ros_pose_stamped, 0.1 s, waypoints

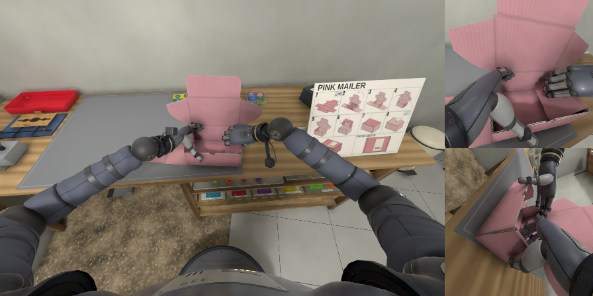R 552 -72 56, 47 4 -88, 8 99 9, 46, tips 15 19 124, 21 79 125, 4 80 125, -13 77 122, -27 79 109. L 538 64 84, 6 -73 -68, -100 -2 -7, 96, tips 17 29 114, 21 -121 114, 7 -122 115, -5 -121 112, -32 -118 91. Base. Head -2 52. Camera 121 -2 580, 62 -2 -79, -3 -100 0
right_pose: {position: {x: 0.5518, y: -0.0724, z: 0.0558}, orientation: {x: 0.052, y: 0.969, z: 0.035, w: 0.240}}
right_gripper: {position: 0.0456}
right_thumb: {thumb_x: 0.0152, thumb_y: 0.0189, thumb_z: 0.1241}
right_index: {index_x: 0.0206, index_y: 0.0786, index_z: 0.1252}
right_middle: {middle_x: 0.0041, middle_y: 0.0805, middle_z: 0.1254}
right_ring: {ring_x: -0.0126, ring_y: 0.0771, ring_z: 0.1217}
right_little: {little_x: -0.0274, little_y: 0.0791, little_z: 0.1090}
left_pose: {position: {x: 0.5376, y: 0.0641, z: 0.0838}, orientation: {x: 0.644, y: -0.653, z: 0.305, w: 0.257}}
left_gripper: {position: 0.0960}
left_thumb: {thumb_x: 0.0168, thumb_y: 0.0294, thumb_z: 0.1136}
left_index: {index_x: 0.0209, index_y: -0.1214, index_z: 0.1138}
left_middle: {middle_x: 0.0065, middle_y: -0.1218, middle_z: 0.1151}
left_ring: {ring_x: -0.0049, ring_y: -0.1214, ring_z: 0.1121}
left_little: {little_x: -0.0317, little_y: -0.1180, little_z: 0.0914}
base: {forward: 0.0000, left: 0.0000, turn_left: 0.000}
head: {pan: -0.029, tilt: 0.909}

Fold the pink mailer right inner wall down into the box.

right_pose: {position: {x: 0.5557, y: -0.0776, z: 0.0426}, orientation: {x: 0.037, y: 0.970, z: -0.006, w: 0.240}}
right_gripper: {position: 0.0380}
right_thumb: {thumb_x: 0.0151, thumb_y: 0.0221, thumb_z: 0.1242}
right_index: {index_x: 0.0206, index_y: 0.0736, index_z: 0.1252}
right_middle: {middle_x: 0.0041, middle_y: 0.0771, middle_z: 0.1253}
right_ring: {ring_x: -0.0126, ring_y: 0.0732, ring_z: 0.1217}
right_little: {little_x: -0.0273, little_y: 0.0758, little_z: 0.1090}
left_pose: {position: {x: 0.5366, y: 0.0626, z: 0.0713}, orientation: {x: 0.644, y: -0.646, z: 0.293, w: 0.286}}
left_thumb: {thumb_x: 0.0151, thumb_y: 0.0292, thumb_z: 0.1136}
left_index: {index_x: 0.0208, index_y: -0.1215, index_z: 0.1137}
left_middle: {middle_x: 0.0044, middle_y: -0.1223, middle_z: 0.1150}
left_ring: {ring_x: -0.0123, ring_y: -0.1179, ring_z: 0.1146}
left_little: {little_x: -0.0279, little_y: -0.1138, little_z: 0.0948}
head: {pan: -0.026, tilt: 0.908}
